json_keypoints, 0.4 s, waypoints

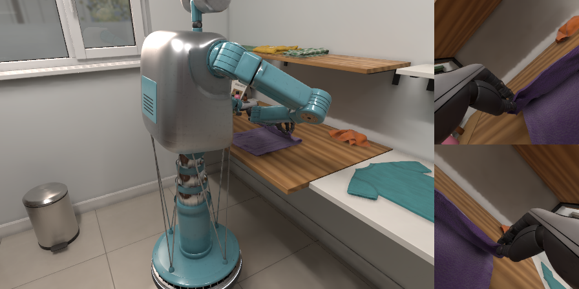R 452 -120 853, 50 0 -87, 87 0 50, 0, tips 15 37 125, 22 51 126, 4 52 127. L 450 112 852, 50 0 -86, -86 0 -50, 0, tips 15 -37 125, 22 -52 126, 3 -51 126. Base. Camera -417 -987 1328, 45 79 -41, 87 -50 -2
{"right": {"points": [392.0, -119.8, 956.4, 443.4, -120.0, 847.5, 461.0, -120.0, 857.7], "thumb": [15.0, 36.5, 124.6], "index": [21.5, 51.4, 126.0], "middle": [4.4, 52.3, 126.6]}, "left": {"points": [389.7, 112.6, 955.3, 441.5, 112.1, 846.6, 458.8, 112.1, 856.7], "thumb": [14.9, -37.4, 125.1], "index": [22.0, -51.6, 126.1], "middle": [2.8, -50.6, 125.5]}, "base": [0.0, 0.0, 0.000]}

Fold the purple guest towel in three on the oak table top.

{"right": {"points": [383.8, -119.9, 940.0, 435.4, -120.2, 831.2, 452.7, -120.2, 841.2], "thumb": [20.0, 75.6, 103.3], "index": [17.7, 23.0, 110.8], "middle": [5.1, 36.6, 117.3]}, "left": {"points": [380.1, 112.5, 939.6, 432.0, 112.1, 830.9, 449.3, 112.1, 841.0], "thumb": [20.5, -78.5, 103.3], "index": [18.0, -23.3, 110.6], "middle": [4.9, -38.1, 118.1]}, "base": [-0.1, 0.0, 0.000]}
